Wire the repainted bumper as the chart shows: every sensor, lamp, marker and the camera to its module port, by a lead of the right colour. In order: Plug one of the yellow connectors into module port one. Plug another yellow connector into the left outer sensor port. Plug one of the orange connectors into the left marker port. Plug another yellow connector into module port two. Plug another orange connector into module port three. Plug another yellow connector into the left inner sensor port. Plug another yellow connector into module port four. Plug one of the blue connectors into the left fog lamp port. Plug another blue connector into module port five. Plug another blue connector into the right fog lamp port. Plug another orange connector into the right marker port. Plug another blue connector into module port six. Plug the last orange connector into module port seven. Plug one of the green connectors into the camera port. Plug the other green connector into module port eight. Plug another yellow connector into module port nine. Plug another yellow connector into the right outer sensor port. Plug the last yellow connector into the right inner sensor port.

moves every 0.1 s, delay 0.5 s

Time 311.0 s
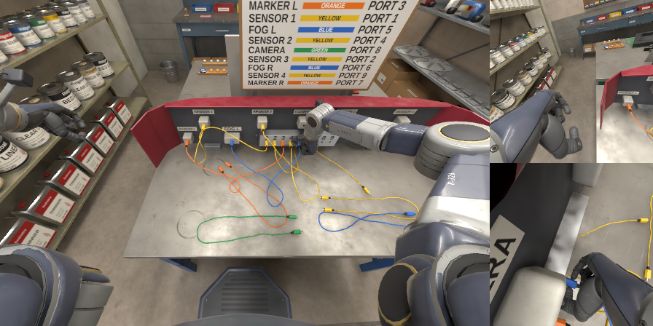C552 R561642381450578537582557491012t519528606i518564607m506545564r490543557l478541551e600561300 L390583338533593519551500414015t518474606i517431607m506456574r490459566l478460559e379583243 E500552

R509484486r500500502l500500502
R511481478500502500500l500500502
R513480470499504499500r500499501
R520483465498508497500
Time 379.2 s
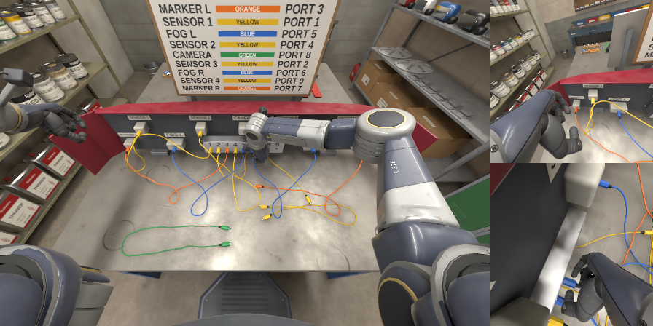C552 R508641371448576538582557497015t516526606i518568608m506544568r490542559l478540554e574562313 L390583338533593519551500414015t518474606i517431607m506456574r490459566l478460559e379583243 E500552

R505494497r500500502l501500501
R507489493
R509483487
R511480478500499499500r500499501
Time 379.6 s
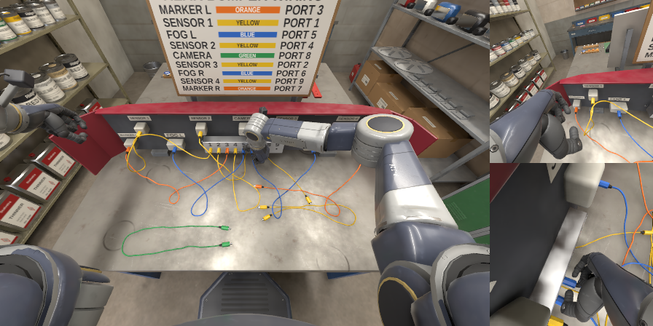C552 R508642371448576538582557497015t517526606i517568608m506543574r490541563l478540558e574565312 L390583338533593519551500414015t518474606i517431607m506456574r490459566l478460559e379583242 E500552

R512478470500496497500
R515480467501491493500e519485493
R520483467502486489500e518483492
R525486469503481485500e517478491
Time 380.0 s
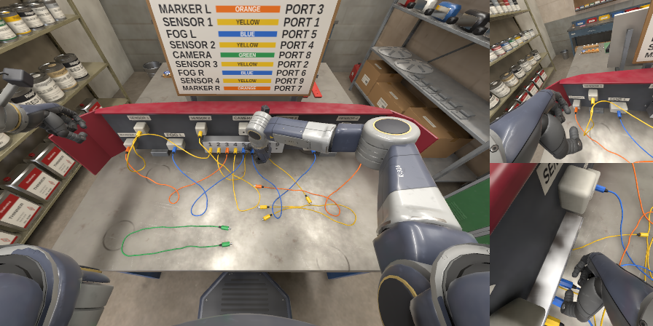C552 R510638369448576538582557497015t517526606i517568608m506543574r490541565l479539559e577566311 L390583338533593519551500414015t518474606i517431607m506456574r490459566l478460559e379583242 E500552

R529488471504478482500e514476491
R530489470506478481500
R530489471507478482500
R529490472508478483500
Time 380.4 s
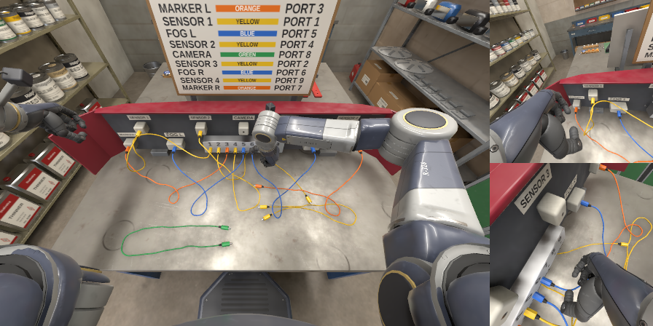C552 R516629356450580534586551506015t517526606i517568608m506543574r490540566l479539559e586559309 L390583338533593519551500414015t518474606i517431607m506456574r490459566l478460559e379583243 E500552

R527491474508480485500e516482484
R521493479507485488500e515491487
R514495486505490492500
R507497493502494496500
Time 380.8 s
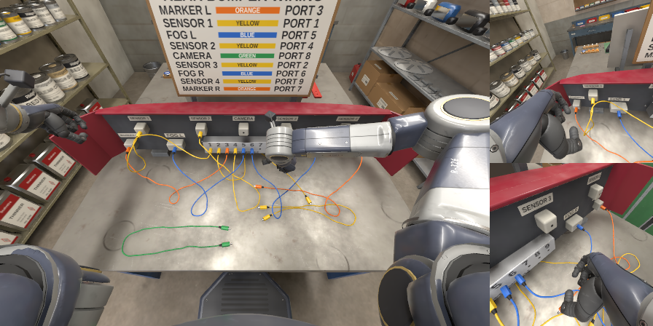C552 R527626345461588527590529533015t517526606i517568608m506543574r490540566l479539559e593550304 L390584338533593519551500414015t518474606i517431607m506456574r490459566l478460559e379583242 E500552

hold
hold
hold
hold
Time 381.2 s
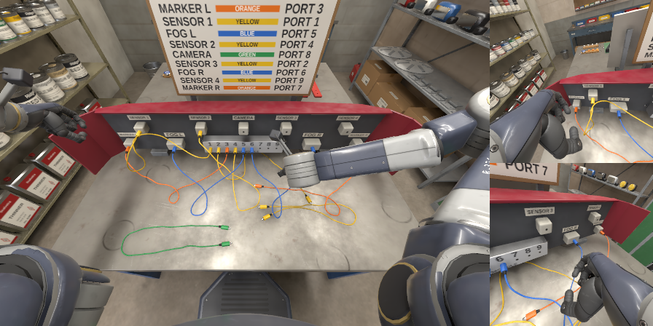C552 R539621333475592528579503562015t517526606i517568608m506543574r490540566l479539559e600541298 L390583338533593519551500414015t518474606i517431607m506456574r490459566l478460559e379583243 E500552

hold
hold
Re504512500
Re510523498
Re510523497
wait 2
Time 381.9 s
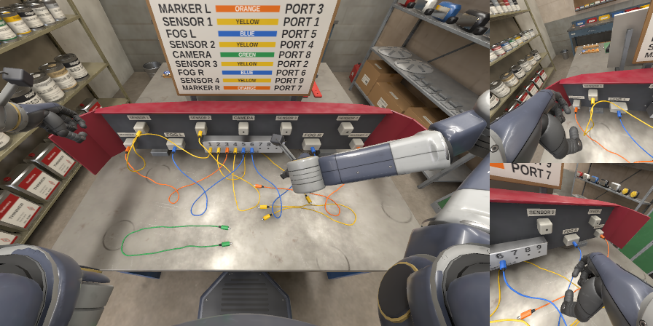C552 R540621332476593528576500565015t517526606i517568608m506543574r490540566l479539559e601540296 L390583338533593519551500414015t518474606i517431607m506456574r490459566l478460559e379583243 E500552

hold
hold
B499505500
B497516500
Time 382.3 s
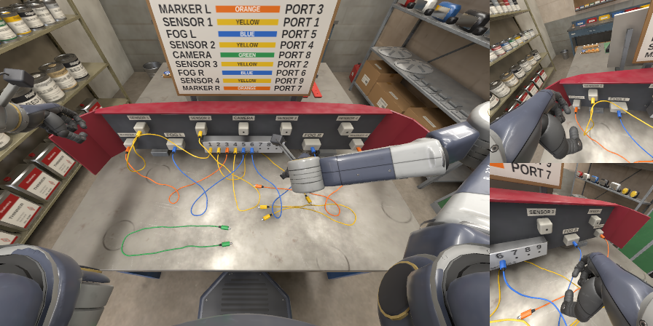C552 R540621332476593528576501564015t517526606i517568608m506543574r490540566l479539559e604547296 L390583338533593519551500414015t518474606i517431607m506456574r490459566l478460559e379583243 E500552

B495529500
B493540500
B491549501
B489554501
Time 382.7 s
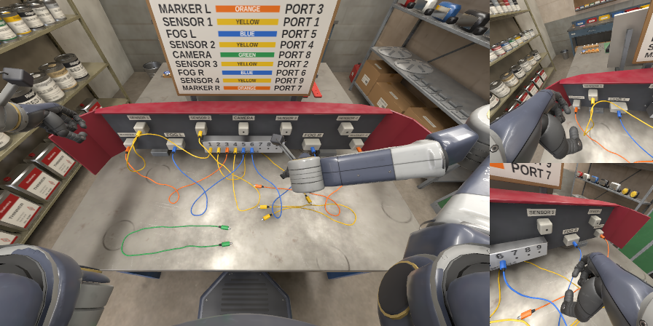C552 R540621333476593528576500564015t517526606i517568608m506543574r490540566l479539559e604548296 L390583338533593519551500414015t518474606i517431607m506456574r490459566l478460559e379583243 E500552

B489556501
B490554501
B492548501
B493539500
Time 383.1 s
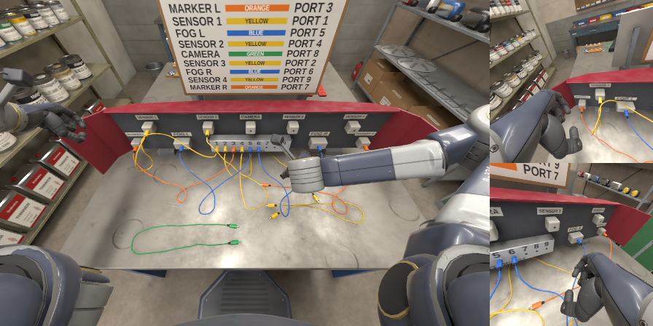C552 R540621332475593528576501565015t517526606i517568608m506543574r490540566l479539559e602548296 L389583338532593519551500414015t518474606i517431607m506456574r490459566l478460559e377583242 E500552

B495529500
B497517500
hold
hold
